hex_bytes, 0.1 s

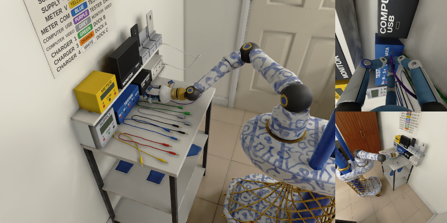R -151 877 1099, -93 23 28, 9 90 -43, 2, tips 0 -10 146, 6 6 145, -7 4 144. Base. Camera 1749, -3 67 74, 100 4 0

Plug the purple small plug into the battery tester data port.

80580580E8017EF80FEF1800800800800800800800800800800800800
